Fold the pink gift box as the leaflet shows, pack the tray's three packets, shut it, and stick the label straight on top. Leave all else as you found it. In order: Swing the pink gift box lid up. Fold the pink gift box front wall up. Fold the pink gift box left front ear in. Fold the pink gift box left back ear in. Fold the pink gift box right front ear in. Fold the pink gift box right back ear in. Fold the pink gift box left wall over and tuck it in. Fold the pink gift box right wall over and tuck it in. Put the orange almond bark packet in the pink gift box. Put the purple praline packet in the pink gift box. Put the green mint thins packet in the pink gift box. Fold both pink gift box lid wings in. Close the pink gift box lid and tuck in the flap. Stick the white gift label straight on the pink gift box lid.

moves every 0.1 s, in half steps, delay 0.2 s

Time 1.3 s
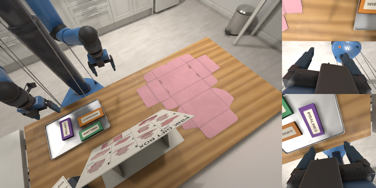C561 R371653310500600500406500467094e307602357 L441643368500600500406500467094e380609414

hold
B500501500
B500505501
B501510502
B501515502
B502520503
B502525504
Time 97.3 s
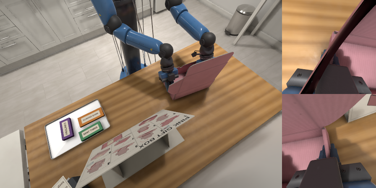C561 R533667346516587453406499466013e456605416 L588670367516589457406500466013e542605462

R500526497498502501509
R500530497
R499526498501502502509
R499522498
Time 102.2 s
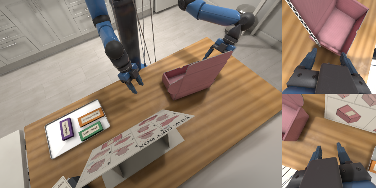C561 R485647339536590475449496414053e438607429 L590650378456585471441498581080e558600454

R407508463501458507500 L482522491497522500500
R405508464502458506503 L488522495
R404508463504458507500 L492516499502500499500
R406506462502458509504
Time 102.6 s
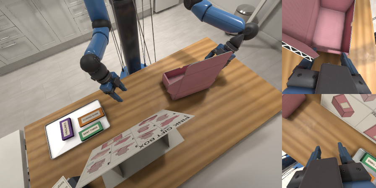C561 R464649331539591488479496402060e440607419 L587654375449584481465500594080e564595445

R406508462501458507500
R406508462502460506503
R406508462502460506500
R407512463501460507503
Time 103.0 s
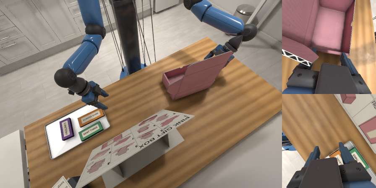C561 R443650322538593501511497401067e435604402 L586655375449584482466500594080e564595445

R418526467501464507500
R432540471502470506500
R456534482501480504500
R484514493
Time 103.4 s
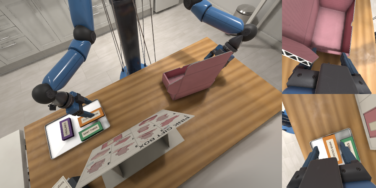C561 R423655315533594513539499408070e428597386 L586655375449584482466500594080e564595445

hold
hold
hold
hold
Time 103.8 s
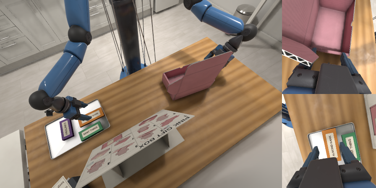C561 R419658314531594515544500410070e425593380 L586655375449584482466500594080e564595445

R502502499
R503502497
hold
hold
R490520491
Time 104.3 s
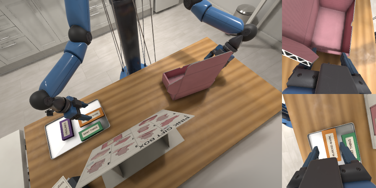C561 R420658313530594515544500410070e425593381 L586655375449584482466500594080e564595445

R482540484500498500500
R484542487
R490534491
R496530495
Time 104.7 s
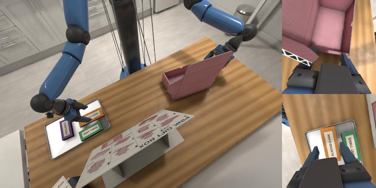C561 R418661312530594515544500410070e424591377 L586655375449584482466500594080e564595445

R502524499
R502514499
hold
hold
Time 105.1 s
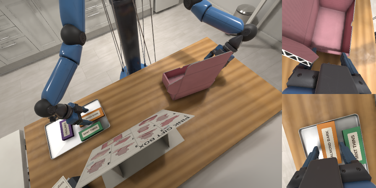C561 R417670311530594515545500411070e422588373 L586655375449584482466500594080e564595445

R500500500500500500460
R500500500500500500460
R500500500500500500460
hold
R500500500500500500460
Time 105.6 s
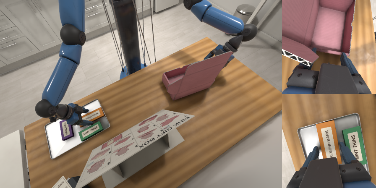C561 R416670310530594515545500411069e422588373 L586655375449584482466500594080e564595445

R500500500500500500490
R500500500500500500490
R502500499500500500490
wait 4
R501466502
R508436504
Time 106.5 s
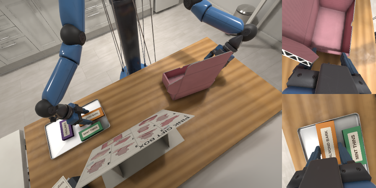C561 R416670310530594515545500411057e422588373 L586655375449584482466500594080e564595445

R541446515
R578470528
R595480536503502500500
R598480536
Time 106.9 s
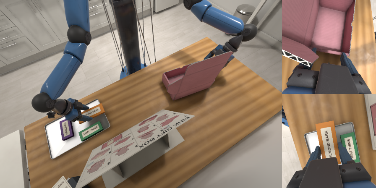C561 R422660313530594514545499411057e425592379 L586655375449584482466500594080e564595445

R598480536502502499500
R598482536500504497500
R596482537
R595480536500502500500
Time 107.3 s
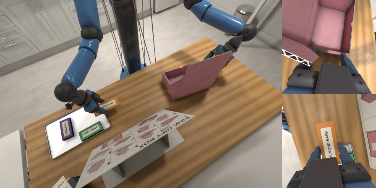C561 R444656321530594514543500410057e434599390 L586655375449584482466500594080e564595445

R596480534500502500500
R596482534502502499500
R596484537502502499500
R596486537502502499500
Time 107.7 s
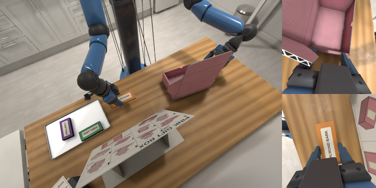C561 R465652329530595513541500409057e441603399 L586655375449584482466500594080e564595445

R596488534500502497500
R596490534500504497500
R598494536
R598498536500502500500
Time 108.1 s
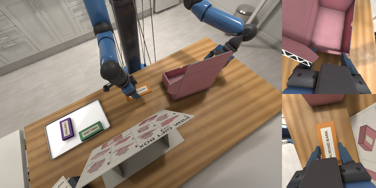C561 R487649337530594513540500408057e445604404 L586655375449584482466500594080e564595445

R599500535500502500500
R599498535502502499500
R598498533500502497500
R598498533500504497500
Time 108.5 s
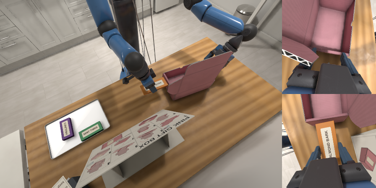C561 R509648345530594513538500407057e450604406 L586655375449584482466500594080e564595445

R598500536
R598500536500502500500
R598498533
R594502531499502498500
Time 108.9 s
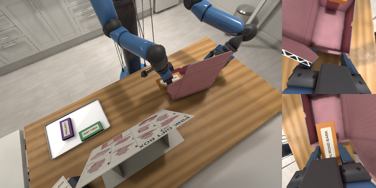C561 R530648353531594512536500407057e457603405 L586655375449584482466500594080e564595445

R584512529
R569520523502502499500
R539516512
R511506501
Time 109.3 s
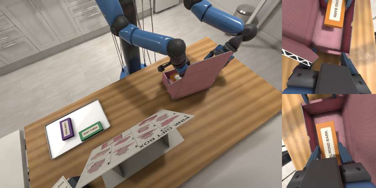C561 R550650361531594512535500406057e467600403 L586655375449584482466500594080e564595445

R500500497
hold
hold
hold
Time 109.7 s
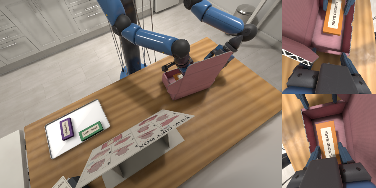C561 R553651362532594512534500406057e470598403 L586655375449584482466500594080e564595445

R500526497
R500550497
R499558496
R499556496
R499550498497498500500
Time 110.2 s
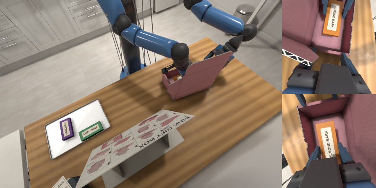C561 R553657361532594512534501406057e471598403 L586655375449584482466500594080e564595445

R499542498
R500532500500500500500
R502524499500500500512
R500512497500500500500
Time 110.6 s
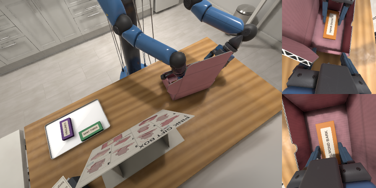C561 R552668361531594511535500406057e472598402 L586655375449584482466500594080e564595445

hold
hold
hold
hold
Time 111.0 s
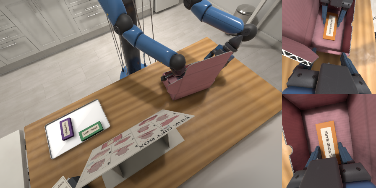C561 R553670361532594512535500406057e473597401 L586655375449584481465500594080e564595445

hold
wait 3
R500500503
hold
hold
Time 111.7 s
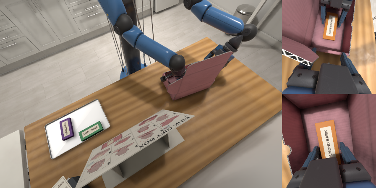C561 R552671361531594512535500406069e472597401 L586655375449584482466500594080e564595445

hold
R502460499
R502418499
R502400499
